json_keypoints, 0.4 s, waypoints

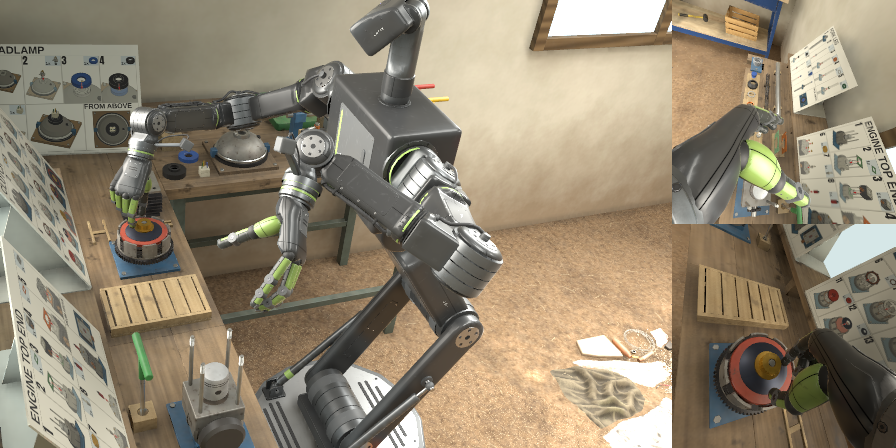R 503 -235 107, -2 -1 -100, 59 81 -2, 21, tips 15 22 124, 15 74 126, 6 43 74, -10 40 66, -21 39 60. L 474 391 430, 79 -3 -61, 19 -94 29, 96, tips 15 12 123, 21 -106 124, 4 -106 125, -13 -107 122, -28 -104 102. Base. Camera 808 1261 1186, -40 -72 -57, -91 40 14
{"right": {"points": [505.0, -233.6, 226.8, 491.1, -251.3, 107.2, 515.3, -217.9, 106.5], "thumb": [14.8, 22.5, 124.4], "index": [15.0, 74.2, 125.6], "middle": [6.3, 43.4, 74.0], "ring": [-10.1, 40.1, 65.8], "little": [-21.0, 39.4, 59.6]}, "left": {"points": [378.7, 394.3, 502.9, 485.0, 336.3, 447.1, 463.2, 445.0, 413.1], "thumb": [15.0, 12.0, 123.1], "index": [21.1, -105.7, 124.2], "middle": [4.0, -106.2, 125.3], "ring": [-12.6, -106.9, 121.5], "little": [-28.2, -104.4, 102.2]}, "base": [0.0, 0.0, 0.000]}

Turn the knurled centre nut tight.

{"right": {"points": [491.6, -198.8, 226.8, 478.1, -216.6, 107.2, 501.5, -184.1, 106.5], "thumb": [14.6, 22.3, 124.4], "index": [15.1, 70.9, 125.3], "middle": [6.2, 43.5, 74.1], "ring": [-10.2, 40.1, 65.7], "little": [-20.8, 39.5, 58.4]}, "left": {"points": [379.8, 391.5, 502.9, 486.0, 333.6, 447.0, 464.2, 442.4, 413.2]}, "base": [0.3, -0.6, -0.002]}
